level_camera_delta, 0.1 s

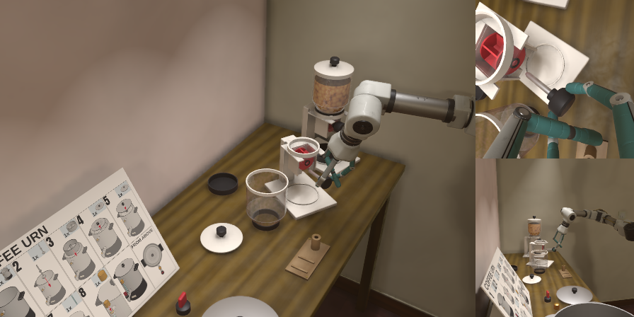R 241 833 1132, -20 90 38, 46 43 -78, 56, tips 0 53 155, 24 11 204, -23 10 204. Base. Camera 986, -1 56 83, 100 1 0

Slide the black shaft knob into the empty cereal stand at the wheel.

R498497507501504502485t500500500i486498497m513498498 B500500500
